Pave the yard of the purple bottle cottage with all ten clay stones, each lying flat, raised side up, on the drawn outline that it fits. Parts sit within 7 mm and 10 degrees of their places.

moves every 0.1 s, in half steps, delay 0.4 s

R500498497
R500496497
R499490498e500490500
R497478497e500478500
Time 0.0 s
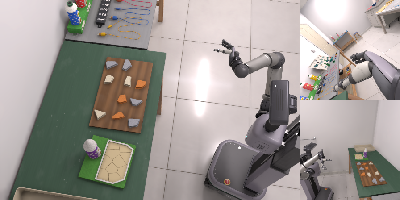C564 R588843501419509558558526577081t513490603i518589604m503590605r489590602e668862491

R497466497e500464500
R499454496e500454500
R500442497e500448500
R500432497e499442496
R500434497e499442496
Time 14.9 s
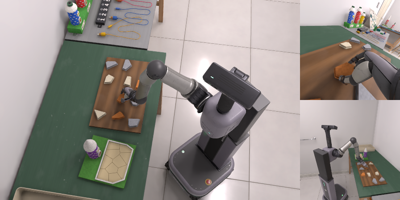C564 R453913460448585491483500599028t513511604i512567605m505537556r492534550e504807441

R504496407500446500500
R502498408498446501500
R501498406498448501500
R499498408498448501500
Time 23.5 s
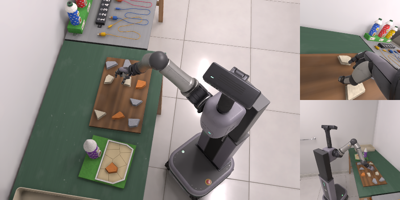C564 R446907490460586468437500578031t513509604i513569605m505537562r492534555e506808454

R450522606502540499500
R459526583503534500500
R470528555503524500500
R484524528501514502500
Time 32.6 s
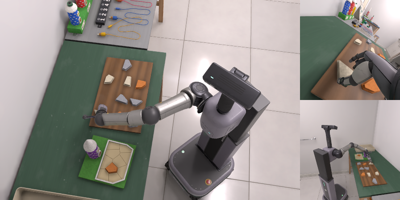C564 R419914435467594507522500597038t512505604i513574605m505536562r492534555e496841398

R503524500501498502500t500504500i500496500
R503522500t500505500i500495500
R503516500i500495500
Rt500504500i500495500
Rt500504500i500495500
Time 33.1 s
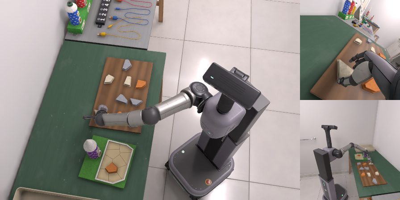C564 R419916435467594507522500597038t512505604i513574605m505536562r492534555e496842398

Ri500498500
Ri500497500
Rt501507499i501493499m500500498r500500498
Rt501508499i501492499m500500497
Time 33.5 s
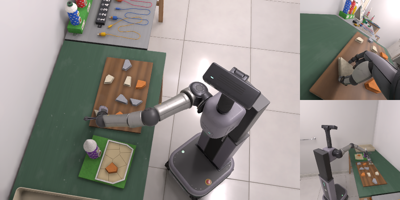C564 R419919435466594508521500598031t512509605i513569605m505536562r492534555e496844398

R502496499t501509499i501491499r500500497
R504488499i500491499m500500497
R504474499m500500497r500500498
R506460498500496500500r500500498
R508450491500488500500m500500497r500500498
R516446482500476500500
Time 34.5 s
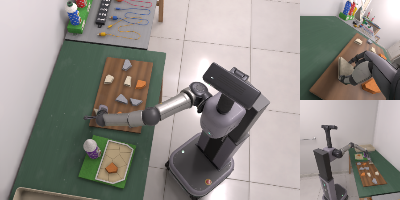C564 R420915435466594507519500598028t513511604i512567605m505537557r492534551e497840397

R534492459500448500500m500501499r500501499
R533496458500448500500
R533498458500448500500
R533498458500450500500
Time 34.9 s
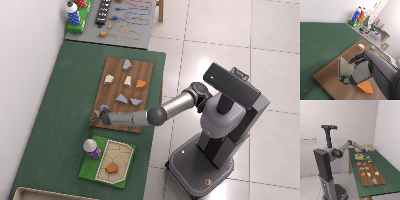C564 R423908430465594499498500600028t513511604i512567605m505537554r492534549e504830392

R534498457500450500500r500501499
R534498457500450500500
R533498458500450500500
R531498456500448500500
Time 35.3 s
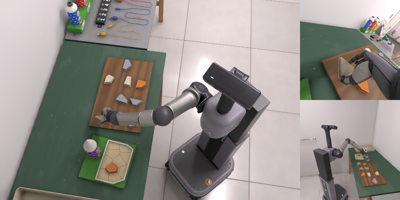C564 R428907423466594489469500595028t513511604i512567605m505538553r492535548e510823390

R531498456500448500500
R531498456500448500500
R531498456499450498500
R530498458499450498500t499508499
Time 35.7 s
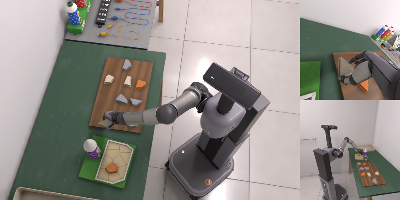C564 R433907416471594481443499582029t513511604i512567605m505538553r492536547e515818390

R531498456499448498500e503476523
R531498456500448500500e502480522
R531498456500448500500
R530496455498450501500
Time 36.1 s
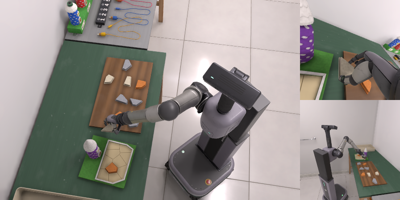C564 R438907408478594473422499563028t513511604i512567605m505538553r492536547e517813393

R531498456498450501500
R531498456500448500500
R531498456500448500500
R530498455500448500500
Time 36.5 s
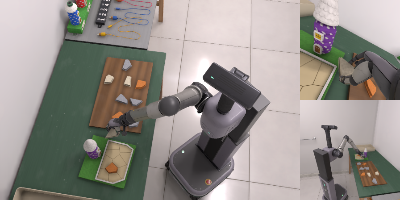C564 R443907401487594468407500538029t512511604i512567605m505538553r492536547e517809396

R530498455499450498500e487490531
R530498455499450498500
R530498455500450500500
R530498455500448500500
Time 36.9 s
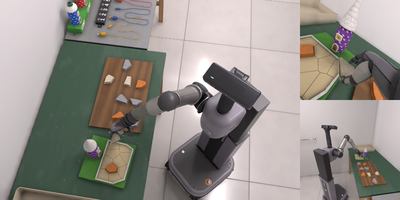C564 R448907394496594465400499510029t511511604i512567605m505538553r492536547e516807401

R530500455500448500500
R530504455500448500500
R530510455500450500500
R529516456498450501500
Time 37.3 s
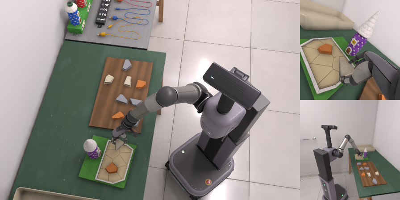C564 R453907387506594466402500482029t511511604i512567605m505538553r492536547e514805406

R524520463500456500500
R517524473499466498500
R512522483500480500500e484522490
R508518491e490516490
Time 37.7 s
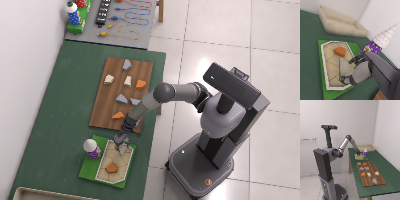C564 R458908380516594469411500454029t511511604i512567605m505538553r492536547e511806410

R505512496e495510491
R503506497500498500500
hold
hold
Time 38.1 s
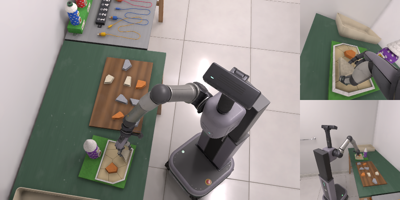C564 R461912375522594473423500436029t511511604i512567605m505538553r492536547e507809410

R503498500
hold
hold
R502504499t501509500
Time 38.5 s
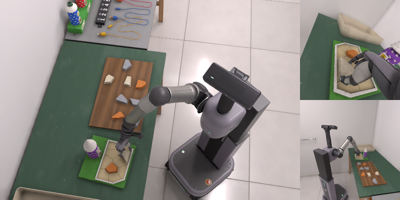C564 R461913374522594473424500435029t511511604i512567605m505538553r492536547e506811409

R500510497
R500516497
R500518497
R502518499
R502516499
R503510497
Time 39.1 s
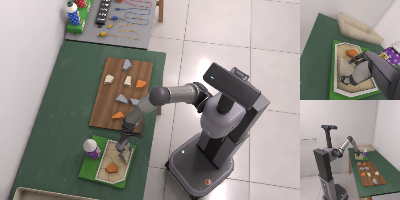C564 R461914374523594473424500435029t512511605i512567605m505538553r492536547e506811409

R504508499
hold
R504502499
hold
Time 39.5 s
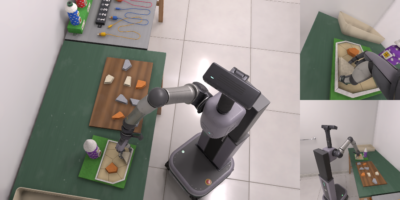C564 R461917374523594473424500435029t512511605i512567605m505538553r492536547e504813408

hold
hold
hold
Rt501504500i501495500
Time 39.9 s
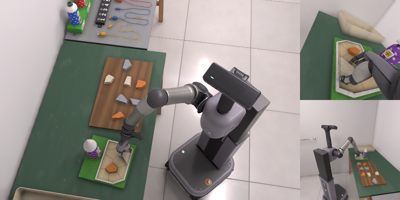C564 R461919374523594473424500435029t512511605i512567605m505538553r492536547e504814408

Rt501500500i500499500
Rt500499500i500502500
Rt500497500i500503500
Rt500497500i500504500
hold
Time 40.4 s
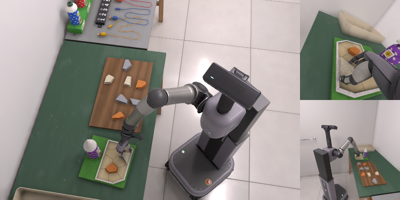C564 R462919374523594473424500435029t512511605i512567605m505538553r492536547e504814408

Rm500499504r500499503
Rm500500505r500498505
Rm500500505r500498507
Rm500500505
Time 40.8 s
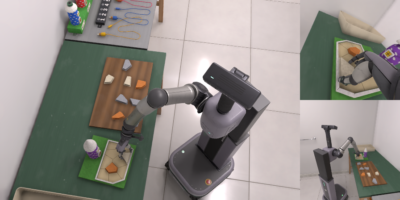C564 R462919374523594473424500435033t512508605i512570605m505538553r492536547e504814408

R502496499m500499504r500500503
R502488499r500500502
R501476502t500491500i500509500m500500502
R502464506501498502500t500487499i500512500
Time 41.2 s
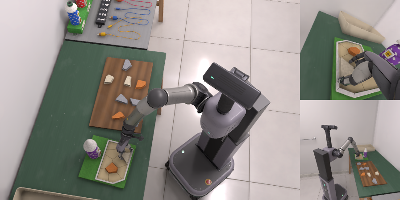C564 R462919374523594473424500435035t512507605i512572605m505537558r492534552e504814408

R501456517504490505500i501511500
R501450533506478508500t501494500
R498454551512468511500i500502500
R496462568514460514500
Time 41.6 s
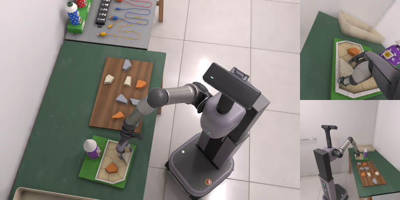C564 R461917374523594473424500435037t512505605i512574605m505536562r492534555e504813408

R495472579514456517500
R496484583512454518500
R496492586512454518500
R496496586511454520500
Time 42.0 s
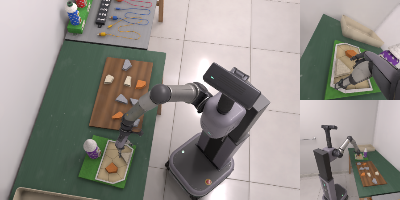C564 R461910378521595478430499428055t513494604i513585605m505537562r492534555e507808411

R496498586511454520500
R496498586509454521500
R496498586506454521500
R496498586505454522500
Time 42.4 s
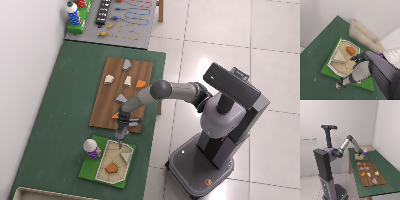C564 R460907392516598490451499413055t513494605i512585605m505537562r492534555e507806415

R497498588502454522500
R495500589502454522500e484506557
R498500589502454522500e485508561
R495500589501454523500
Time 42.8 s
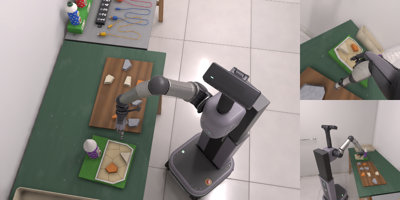C564 R458907406506600498475499403055t513494605i512585605m505537562r492534555e505807421

R497498591498454523500
R495498589496454524500
R497500591495454522500
R497500591495454522500
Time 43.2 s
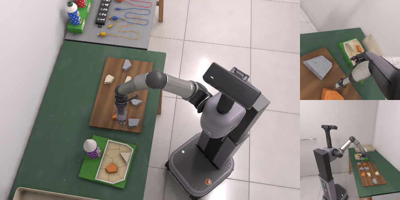C564 R457907421494600499501499400055t513494605i512585605m505537562r492534555e503808430

R497502591494454521500
R495506592491454520500
R495514589490454519500e487546573
R496522586490456519500e485554574
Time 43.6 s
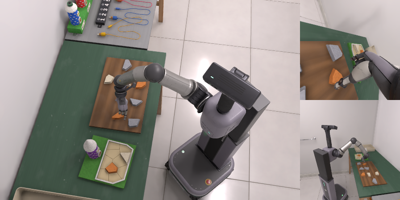C564 R455907436482598494527499404055t513494605i512585605m505537562r492534555e501810440

R495528573490462516500
R497530554492470512500
R500528531495480507500
R500522513498490504500
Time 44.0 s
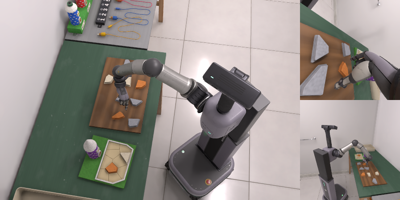C564 R454908450473595483551499414055t513494605i512585605m505537562r492534555e498815450

R501514504
hold
hold
hold
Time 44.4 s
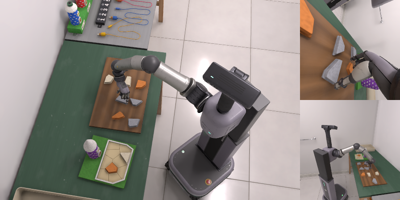C564 R453912460470592473566499425055t513494605i512585605m505537562r492534555e496824459

hold
hold
R500500497
hold
hold
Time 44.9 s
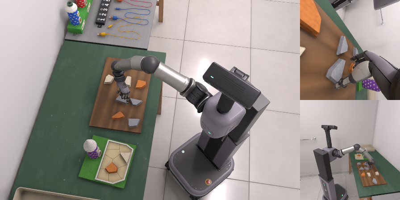C564 R453914461470591472567500426055t513494605i512585605m505537562r492534555e496825460

hold
R503506497
R503512497
R503520497
R502522499t500504500i500496500
R502520499i500495500
R502516499t499504500i500496500
Rt499503500i500496500
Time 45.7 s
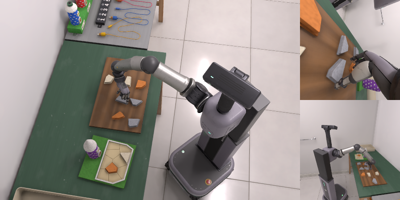C564 R453916461470591472567500426055t513494605i512585605m505537562r492534555e496826460

R502504499t500504500i500495500
Ri500495500
Rt500502500i500498500
Rt500507501i500494501m500500498r500500498
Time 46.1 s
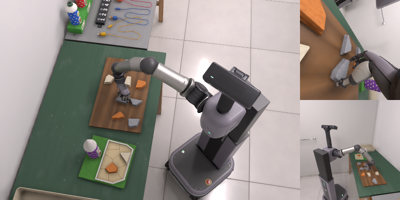C564 R453919461470591472567500426048t513498605i512580605m505537562r492534555e495828460

Rt500508501i500492501m500500497
R502494499t501510501i501490501r500500497
R502486499t501508500m500500497
R503474495t501505500i501495500m500500497r500500498
R504462489500504500500t500496499i500500499m500500503r500500503
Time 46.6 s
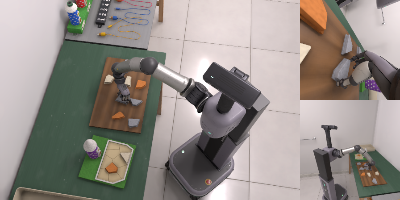C564 R453920461470591472567500426045t512500605i512578605m505537561r492534554e495829460

R506458479500508500500t499500499i499496499e515462490
Ri499495499
Rt500504500i500495500
R502494496t500505500i500495500
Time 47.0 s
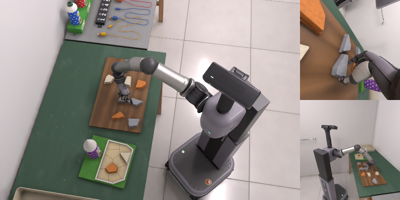C564 R453918461470591472567500426030t513509605i513567606m505537558r492534552e495828460

Rt500505500i500496500
R502498499t500505500i500496500
Rt500505500i500496500
Rt500505500i500496500
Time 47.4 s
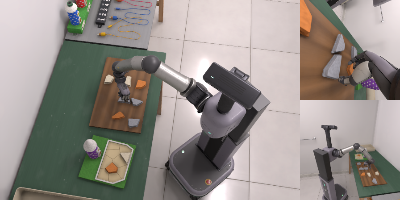C564 R454913458469591473565500424028t513510604i513563605m505537562r492534555e497823458

Rt500505500i500496500
Rt500505500i500496500
Rt500505500i500496500
Rt500505500i500495500
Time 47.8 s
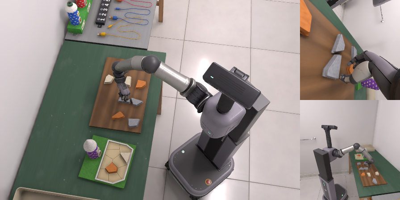C564 R453913458469591473565500424020t513515605i513558605m505537562r492534555e497823458

Rt500505500i500495500
Rt500505500i501495500
Rt500505500i501495500
Rt500505500i501495500
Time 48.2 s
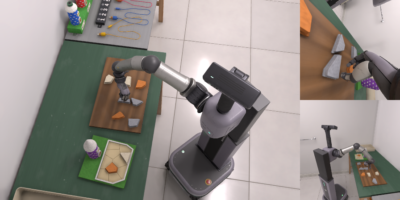C564 R453913458469591473565500424012t513521605i513554605m505537562r492534555e497823458

Rt499505500i500495500
Rt499505500i500495500
Rt500494500i499506500
R502498499502504499500t500485500i499519500
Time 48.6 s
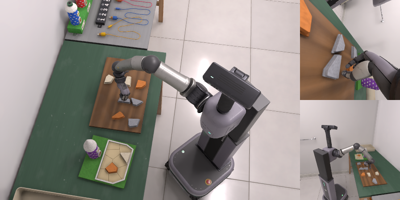C564 R453913458469591473565500424003t513527605i514548606m505537562r492534555e497823458

R503496500503512497500t500476500i499527500
R501492502506522492500t500480500i499523500
R501490504508532488500i500513499
R502490506509540485500
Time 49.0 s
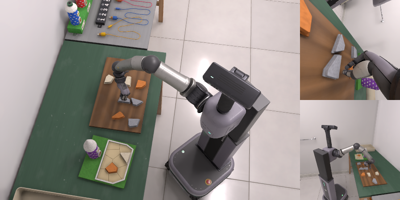C564 R453913458469591473565500424001t512528605i513547606m505537562r492534555e497823458

R502492509510544484500
R502492509509546482500
R500494510509546482500
R502500509506546482500e502494493
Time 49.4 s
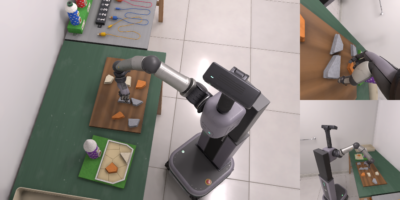C564 R453912459470593480555500416036t512506605i513572606m505537562r492534555e497821457

R501506507505540483500
R502512506503532487500
R501512504502522490500
R501512502
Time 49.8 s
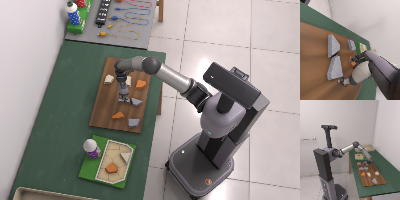C564 R454911461476597492531500405038t512505605i513573605m505537562r492534555e497819454

R502508499
hold
hold
hold
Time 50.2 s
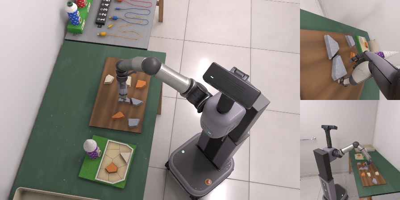C564 R454913463483598497514500401038t512505605i513573605m505537562r492534555e497819453

R502506499
R503512500501502502500
R503520500
R503524500t500503500i500495500
R502522499t500504500
